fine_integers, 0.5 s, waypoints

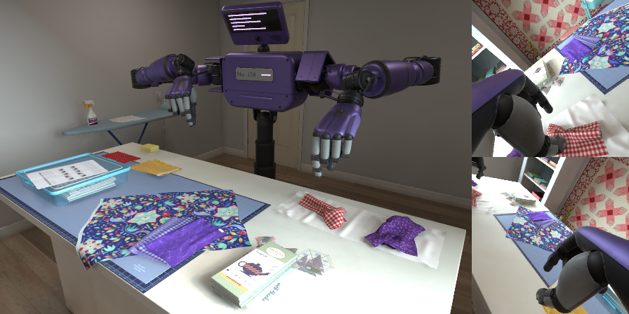R 583 -82 242, 0 18 -98, 88 46 8, 25, tips 26 46 218, 37 118 220, 2 76 129, -18 70 116, -38 68 104. L 650 675 173, 2 -1 -100, -100 3 -2, 42, tips 26 -34 217, 26 -130 219, 11 -77 130, -17 -71 115, -37 -68 105. Camera 1711 1101 591, -74 -59 -32, -62 79 -2
58264,-8215,24233,-15627,-26061,-2283,2491,2608,4599,21804,3680,11833,21981,248,7586,12914,-1831,7006,11585,-3759,6849,10443,65042,67455,17273,-21780,22505,-347,4249,2638,-3448,21731,2626,-12973,21914,1129,-7660,13003,-1734,-7052,11533,-3719,-6848,10479

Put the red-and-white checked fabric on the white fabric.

58157,-8431,24315,-15636,-26065,-2310,2503,2605,4517,21763,3530,11718,21983,253,7592,12970,-1765,7061,11588,-3692,6846,10441,59564,60064,24416,-21696,22527,-122,6603,2638,-1860,21731,2623,-14527,21914,1123,-7631,12942,-1750,-7036,11457,-3669,-6849,10472
